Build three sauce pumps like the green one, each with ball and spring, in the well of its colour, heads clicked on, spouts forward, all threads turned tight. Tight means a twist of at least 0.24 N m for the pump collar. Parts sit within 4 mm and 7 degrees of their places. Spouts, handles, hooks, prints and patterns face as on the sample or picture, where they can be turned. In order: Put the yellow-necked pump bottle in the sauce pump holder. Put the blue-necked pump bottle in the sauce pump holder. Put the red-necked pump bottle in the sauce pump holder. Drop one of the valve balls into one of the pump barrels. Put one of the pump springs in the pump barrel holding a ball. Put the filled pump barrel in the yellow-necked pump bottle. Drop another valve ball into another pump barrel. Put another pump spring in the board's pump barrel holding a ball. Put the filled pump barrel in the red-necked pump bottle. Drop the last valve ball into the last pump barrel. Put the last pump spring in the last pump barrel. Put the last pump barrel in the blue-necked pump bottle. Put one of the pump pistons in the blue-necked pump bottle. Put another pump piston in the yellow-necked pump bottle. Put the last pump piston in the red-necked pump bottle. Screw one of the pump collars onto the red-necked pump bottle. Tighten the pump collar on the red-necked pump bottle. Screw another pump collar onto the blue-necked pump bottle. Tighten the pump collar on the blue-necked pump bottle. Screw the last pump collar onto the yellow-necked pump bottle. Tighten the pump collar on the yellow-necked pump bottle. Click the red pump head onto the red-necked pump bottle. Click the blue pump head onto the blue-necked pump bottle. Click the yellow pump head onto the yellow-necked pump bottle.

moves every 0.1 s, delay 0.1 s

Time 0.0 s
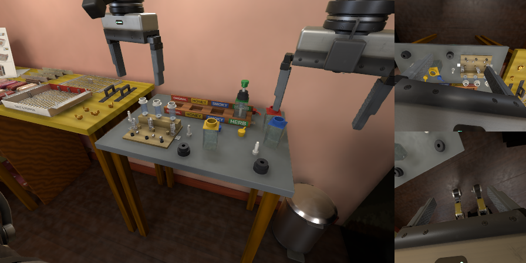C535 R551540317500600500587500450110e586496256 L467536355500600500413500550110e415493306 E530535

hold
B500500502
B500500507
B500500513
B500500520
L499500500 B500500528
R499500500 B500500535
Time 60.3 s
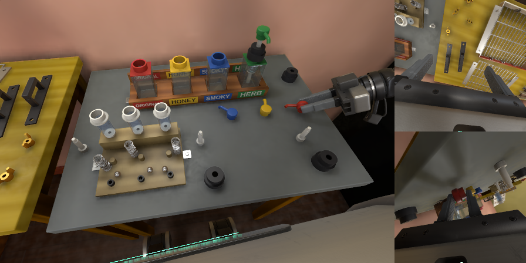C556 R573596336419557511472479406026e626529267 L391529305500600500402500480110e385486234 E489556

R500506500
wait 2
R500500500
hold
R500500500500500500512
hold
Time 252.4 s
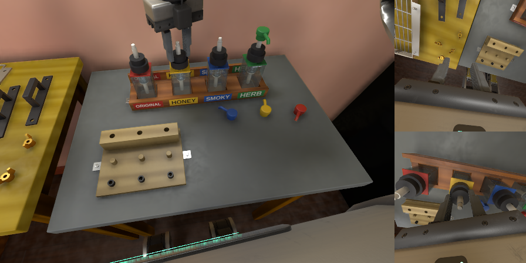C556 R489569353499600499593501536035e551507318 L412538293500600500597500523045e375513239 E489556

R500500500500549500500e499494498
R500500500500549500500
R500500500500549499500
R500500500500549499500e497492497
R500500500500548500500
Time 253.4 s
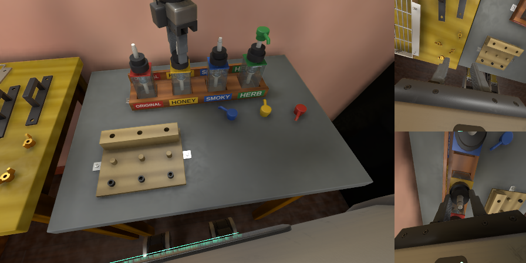C556 R489569353500600500548500412036e550502316 L412538293500600500597500523045e375513239 E489556

R500500500500507500510
R500500500500506500509
hold
hold
hold
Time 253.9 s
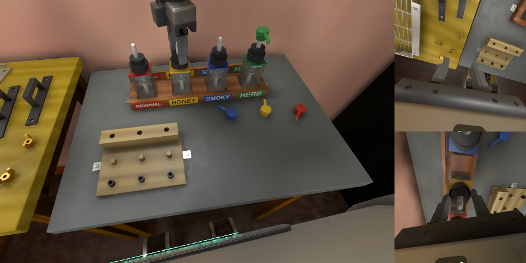C556 R489569353500600500543500410045e550502316 L412538293500600500597500523045e375513239 E489556

hold
R500489500e499492497
R500477500
R501466499
R505463497500499500500
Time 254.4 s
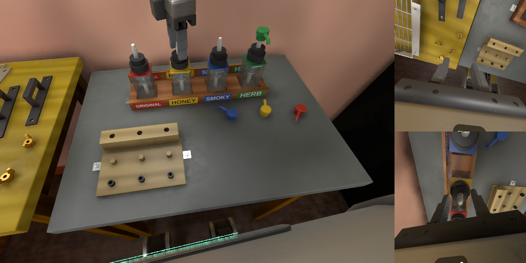C556 R489563353500600500543500410045e550498315 L412538293500600500597500523045e375513239 E489556

R517471490500497500500
R530483482500494500500e535483491
R542495478500492500500
R547503476500490500500
R549510477499490500500
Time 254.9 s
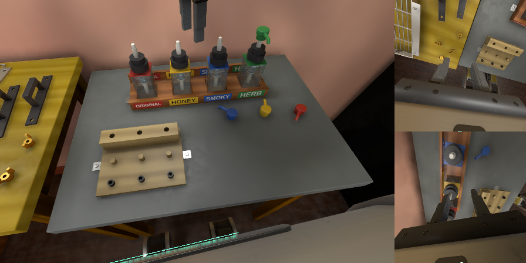C556 R503552345500600501551501414045e570491310 L412538293500600500597500523045e375513239 E489556

R551514480499490499500
R551518483499490499500e548509484
R551520486500490500500e547512481
R550521489500490500500e544516480
R551522491499491499500
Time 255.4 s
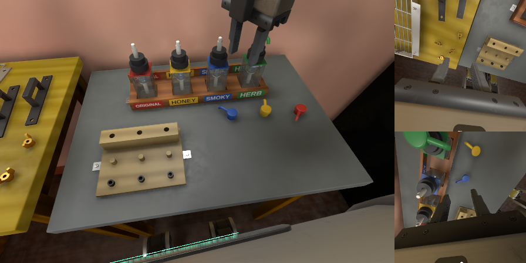C556 R530561336499600501567501425045e596497301 L412538293500600500597500523045e375513239 E489556

R550525494499491499500
R549527496500491499500
R548528498500491500500
R547529501500491500500
R545532503500492499500e522529479
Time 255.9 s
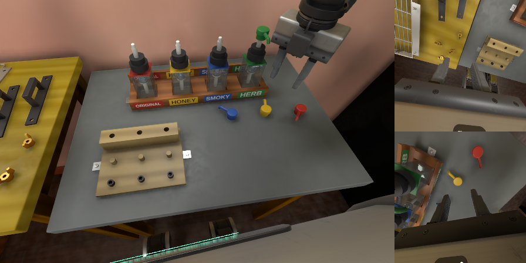C556 R554573334499600500577501436045e612508291 L412538293500600500597500523045e375513239 E489556

R541533504500493499500e517528482
R533532503500495499500
R523529503500496500500
R512522502
R505514502
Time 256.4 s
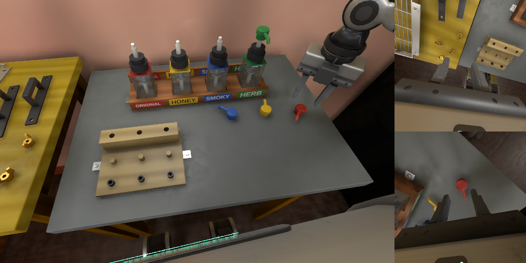C556 R574591335500600500584500447045e620521282 L412538293500600500597500523045e375513239 E489556

R501507500500500499500
R500502500
hold
hold
R500509501500500500493
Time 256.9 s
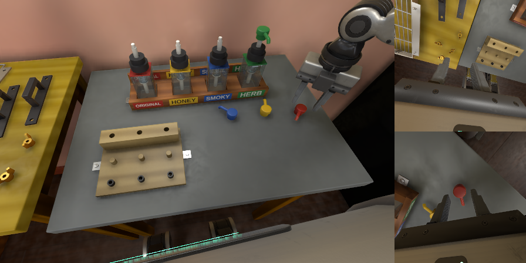C556 R575594336500600500585500447045e620521282 L412538293500600500597500523045e375513239 E489556

R500518502
R501519501e499509504
R500514500e500507501
R500508499
hold
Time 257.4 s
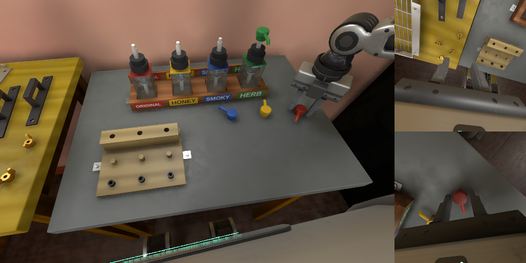C556 R575602336500600500585499447038e619524284 L412538293500600500597500523045e374513239 E489556

hold
hold
R500500500500500500462
hold
hold
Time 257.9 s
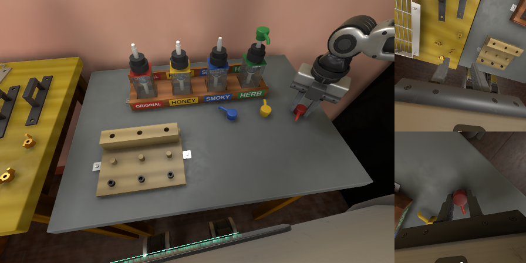C556 R575602336500600500585500447026e619524284 L412538293500600500597500523045e375513239 E489556

hold
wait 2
R499489499
R496478498500499500500
R486468492500497501500
R476464487500496500500
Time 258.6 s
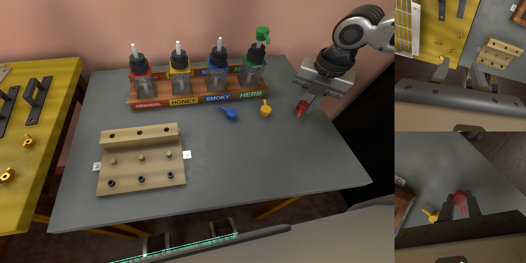C556 R572593334500600500586500448026e620523282 L412538293500600500597500523045e374513239 E489556

R468465483500495500500
R463468481500494500500e490485512
R459471482499493500500
R457474483499493500500
R455476485499492500500
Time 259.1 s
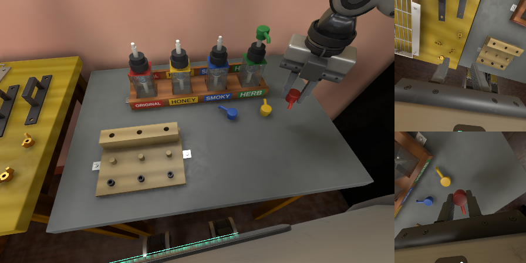C556 R552576325500600500591500458026e614514289 L412537293500600500597500523045e375512239 E489556

R454477487500492500500
R452479490500492501500
R451480493500491501500
R450481497500491501500e460480526
R450481500500491500500e456478523
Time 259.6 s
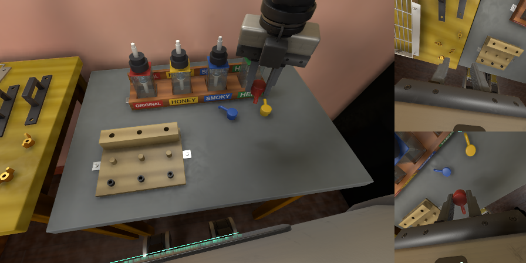C556 R526565320500600500596500473026e596504304 L412538293500600500597500523045e375513239 E489556

R450482504500491500500
R450484507500491501500
R451485511500491501500
R452485515500491501500
R452486519500491500500
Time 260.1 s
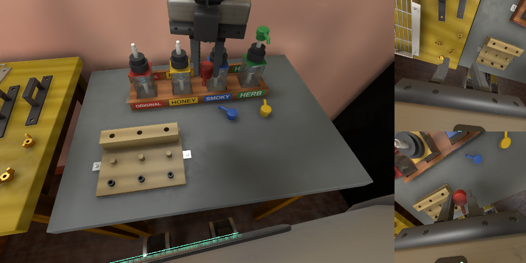C556 R500556325500600500599500490026e571498313 L412538293500600500597500523045e375513239 E489556

R453488523500491500500e450497506
R455489526501491500500e451499503
R457490528501492501500e450503501
R459493530501492501500e449508499
R461495532501492500500e447510494
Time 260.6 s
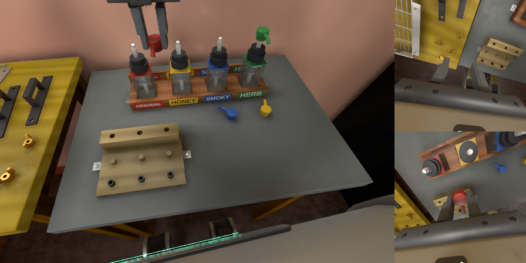C556 R478551337500600499600500504026e549499315 L412538293500600500597500523045e375513239 E489556

R467497530501493500500e450511491
R475499525501495500500e457511489
R485502517501497500500
R493504510
R498503505
